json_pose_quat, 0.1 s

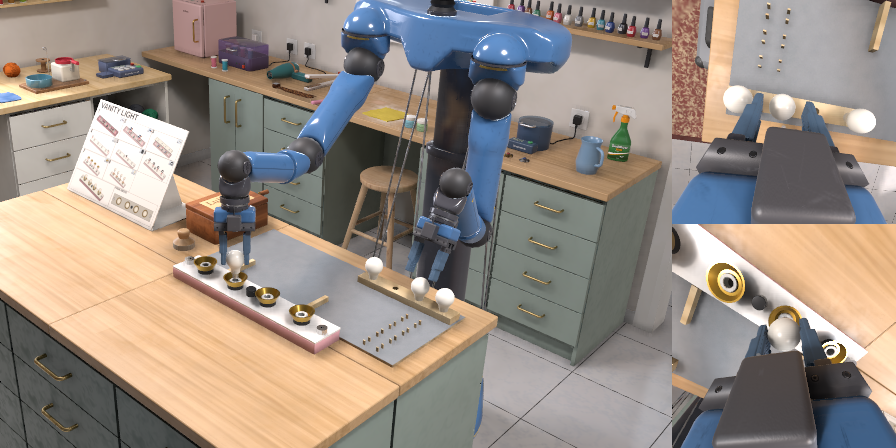R 728 -58 108, 14 15 -98, 70 -71 -1, 43. L 446 288 102, 48 0 -88, 0 -100 0, 57. Base. Camera 1858 1199 999, -69 -58 -43, -66 75 4
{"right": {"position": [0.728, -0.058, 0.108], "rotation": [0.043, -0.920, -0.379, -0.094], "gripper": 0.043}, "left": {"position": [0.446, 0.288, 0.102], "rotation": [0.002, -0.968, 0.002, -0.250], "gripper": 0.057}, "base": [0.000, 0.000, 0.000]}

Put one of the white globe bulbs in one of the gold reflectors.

{"right": {"position": [0.728, -0.058, 0.104], "rotation": [0.044, -0.920, -0.379, -0.093], "gripper": 0.036}}
